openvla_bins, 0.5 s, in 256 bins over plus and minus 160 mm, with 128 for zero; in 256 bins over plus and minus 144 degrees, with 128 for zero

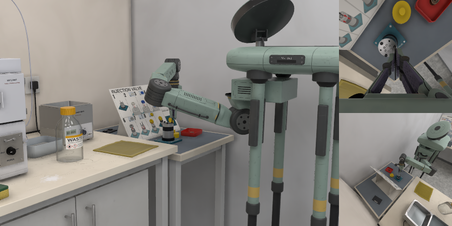R 17 9 1999, 1 99 16, 99 -3 15, 3. Base. Camera 477, 0 -99 -16

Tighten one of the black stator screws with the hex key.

115 127 133 128 181 137 0 128 128 128
